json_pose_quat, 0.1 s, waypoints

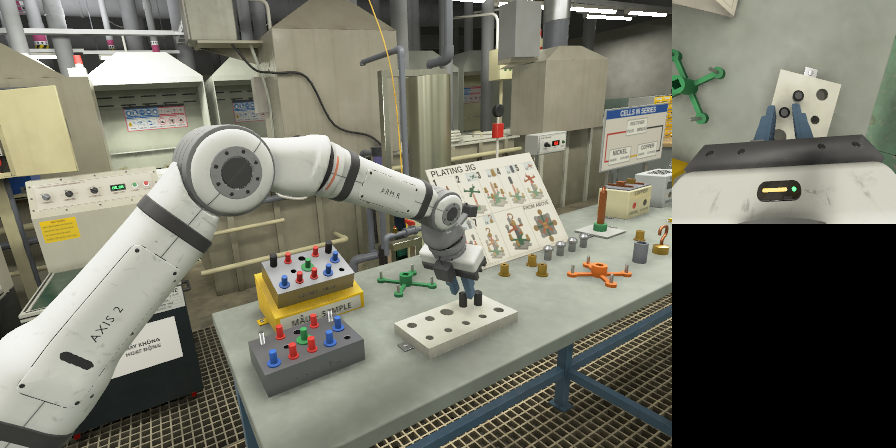R 798 -148 59, 46 2 -89, 3 -100 -1, 23. Base. Camera 139 -493 415, 66 71 -26, 71 -70 -9
{"arm": {"position": [0.798, -0.148, 0.059], "rotation": [0.008, -0.971, -0.012, -0.239], "gripper": 0.023}, "base": [0.000, 0.000, 0.000]}

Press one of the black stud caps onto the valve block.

{"arm": {"position": [0.798, -0.148, 0.047]}, "base": [0.001, 0.000, 0.000]}
